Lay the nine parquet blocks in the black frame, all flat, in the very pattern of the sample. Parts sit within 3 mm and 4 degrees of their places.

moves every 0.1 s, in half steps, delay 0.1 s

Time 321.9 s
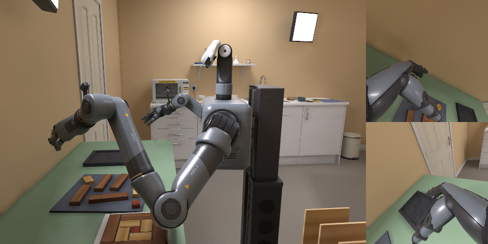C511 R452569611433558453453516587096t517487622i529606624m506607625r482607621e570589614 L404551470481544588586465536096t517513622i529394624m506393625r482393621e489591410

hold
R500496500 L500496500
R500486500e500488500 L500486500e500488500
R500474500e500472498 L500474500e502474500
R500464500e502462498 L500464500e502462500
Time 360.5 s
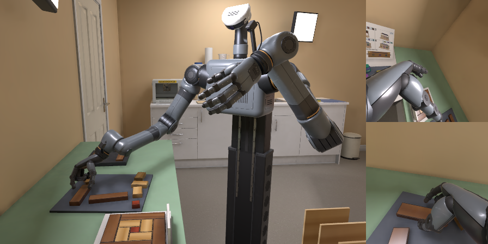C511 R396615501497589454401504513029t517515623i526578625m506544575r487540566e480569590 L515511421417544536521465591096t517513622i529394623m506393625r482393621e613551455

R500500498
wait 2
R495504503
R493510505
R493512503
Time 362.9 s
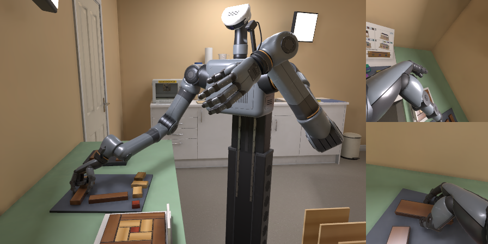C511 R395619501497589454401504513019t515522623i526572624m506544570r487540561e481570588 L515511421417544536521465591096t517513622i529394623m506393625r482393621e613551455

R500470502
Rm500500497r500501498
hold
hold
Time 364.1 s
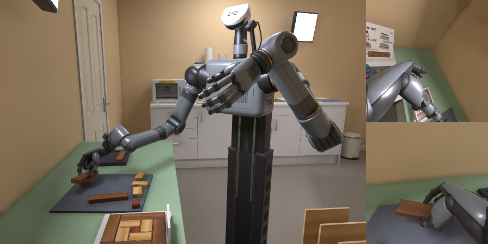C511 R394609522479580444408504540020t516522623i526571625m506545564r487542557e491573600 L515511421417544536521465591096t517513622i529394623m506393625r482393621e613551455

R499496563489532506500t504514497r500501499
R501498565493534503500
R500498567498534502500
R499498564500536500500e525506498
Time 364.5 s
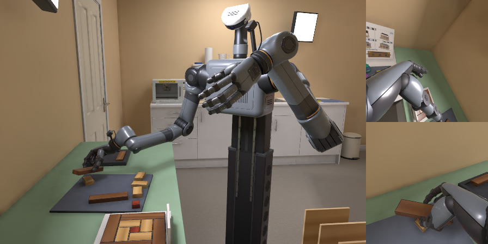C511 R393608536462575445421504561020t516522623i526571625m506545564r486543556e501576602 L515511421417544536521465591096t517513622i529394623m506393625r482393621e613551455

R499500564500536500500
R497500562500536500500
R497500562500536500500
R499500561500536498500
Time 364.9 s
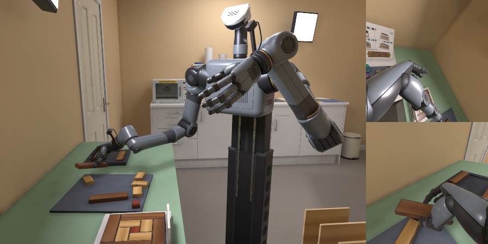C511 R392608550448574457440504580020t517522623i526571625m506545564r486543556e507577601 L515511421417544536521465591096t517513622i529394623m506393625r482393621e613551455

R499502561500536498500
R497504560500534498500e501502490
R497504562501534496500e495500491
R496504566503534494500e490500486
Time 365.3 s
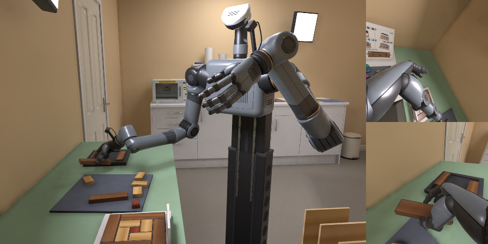C511 R392608564440575471463505593020t517522623i526571625m506545564r486543556e509578598 L515511421417544536521465591096t517513622i529394623m506393625r482393621e613551455

R497504562504532488500e482500483
R495504560505530480500
R493506562503530478500
R493508562501528478500
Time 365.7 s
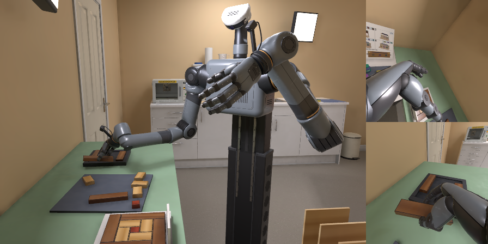C511 R391609579443581488487506599020t517522623i526571625m506545564r486543556e505578595 L515511421417544536521465591096t517513622i529394623m506393625r482393621e614551455

R495510564501526482500
R494512566502524486500
R496512556501518490500
R498510538501512496500
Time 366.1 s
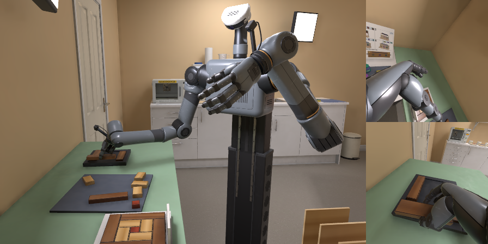C511 R390612594452588498507506600020t517522623i526572625m506545564r486543556e499577592 L515511421417544536521465591096t517513622i529394623m506393625r482393621e614551455

R499506520500508498500
hold
hold
hold
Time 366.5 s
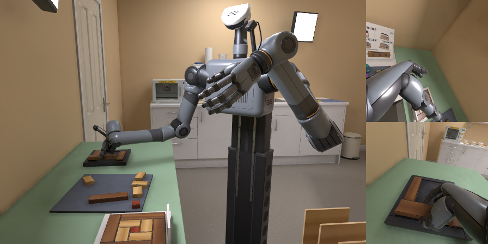C511 R389613597453588500512506599020t517522623i526572625m506545564r486543556e497576592 L515511421417544536521465591096t517513622i529394623m506393625r482393621e614551455

R498498500502498500500
R496498499504496501500
R498504500
R500512500
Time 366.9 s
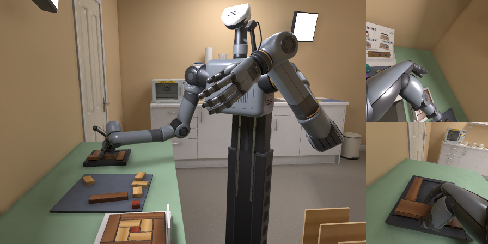C511 R389613597453588501510504599020t517522623i526571625m506545564r486543556e496576593 L515511421417544536521465591096t517513622i529394623m506393625r482393621e614551455

R504510503
R505506505
R503506505
R502508502
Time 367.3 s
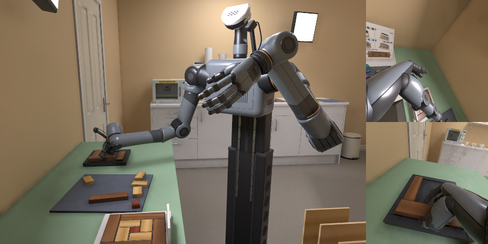C511 R389615598453588501510504599020t517522623i526571625m506545564r486543556e497576593 L515511421417544536521465591096t517513622i529394623m506393625r482393621e614551455

R502508500
R500504500
R498502498
R497500495
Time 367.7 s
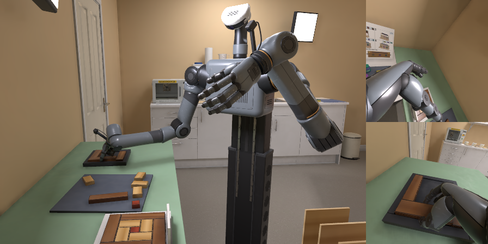C511 R389617598453588501510504599020t517522623i526572625m506545564r486543556e497576593 L515511421417544536521465591096t517513622i529394623m506393625r482393621e614551455

hold
hold
hold
Rt501507499i499493499
Rt501500500i500499500
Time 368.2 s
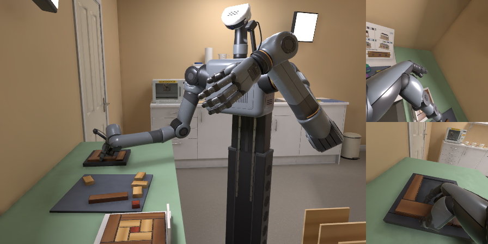C511 R389617598453588501510504599020t517522623i526572625m506545564r486543556e497576592 L515511421417544536521465591096t517513622i529394623m506393625r482393621e613551455

Rt500499500i500501500
Rt500498500i500501500
Rt500498500i500502500
Rt500497500i500502500
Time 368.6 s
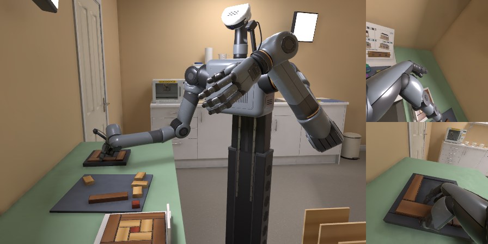C511 R389617597453588501510504599022t517521623i526574625m506545564r486543556e497576592 L515511421417544536521465591096t517513622i529394623m506393625r482393621e614551455

Ri500502500
Ri500500499
R500492498t500497500i500502500m500499502r500499502
R503474494t500497500m500500506r500498506e499500506
R509466477500500502500m500499507r500497507
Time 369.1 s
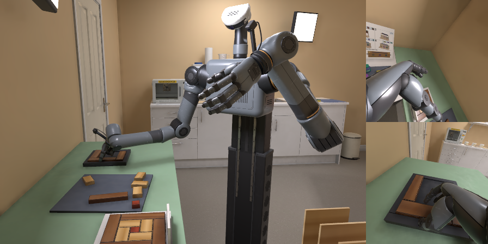C511 R389616597453588501510504599026t517517623i526576625m506544565r487542557e497576592 L515511421417544536521465591096t517513622i529394623m506393625r482393621e614551455

R522470449501498506500m500499507r500498506
R530478421502498514500m500500505r500500505e527510482
R535486410502498525500m500500504e529508498
R538492408502498531500e530506502
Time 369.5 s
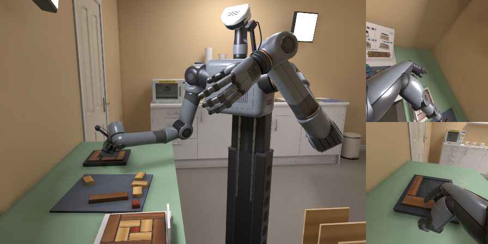C511 R393609584446584501508504600028t517516623i526577625m506543573r487540565e500577591 L515511421417544536521465591096t517513622i529394623m506393625r482393621e613551455

R540496409501498533500m500500501r500500501e532506490
R540498407500498526500e526506475
R538500403500496514500
R537498400501496506500
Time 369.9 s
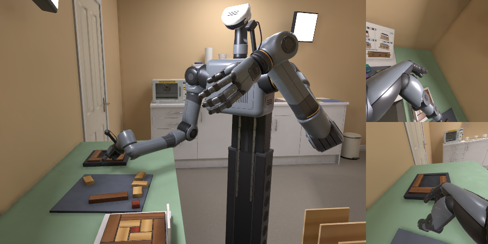C511 R402608564429571501506504600028t517516623i526577625m506543575r487540566e506579588 L515511421417544536521465591096t517513622i529394623m506393625r482393621e614551455

R537498400502496502500
R537500400500494500500
R538502403498494500500
R538504403500494500500
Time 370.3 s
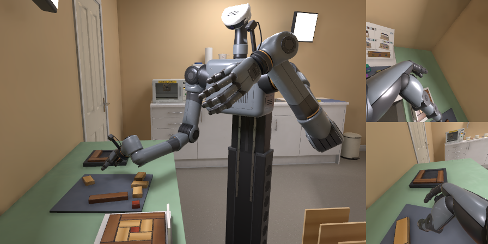C511 R409608542428569499502504600028t517516623i526577625m506543575r487540566e508579578 L515511421417544536521465591096t517513622i529394623m506393625r482393621e614551455

R538504403500496498500e494492447
R536504402499496490500e488488444
R534506402499494478500e476482440
R534506404500492470500e468474439
